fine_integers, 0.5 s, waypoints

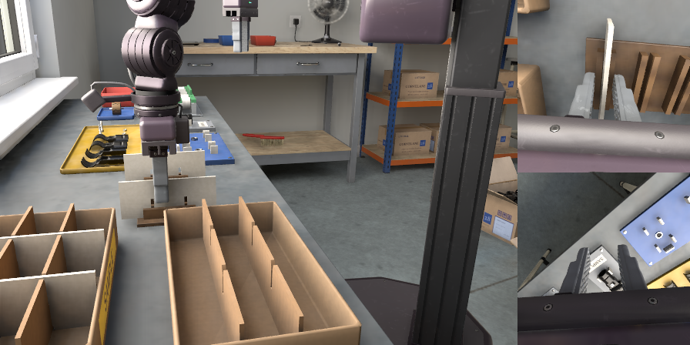R 442 28 232, 0 0 -100, 0 100 0, 30. L 320 577 47, 0 0 -100, 58 -81 0, 20. Base. Camera -74 1130 298, 37 -88 -31, -92 -39 1
44183,2789,23222,54,-31366,-36,3023,32018,57684,4700,-29886,-9627,5,1969,0,0,0

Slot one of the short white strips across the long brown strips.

44169,2778,23219,55,-31368,-32,3023,32031,57658,5881,-29886,-9623,1,34,-1,17,3
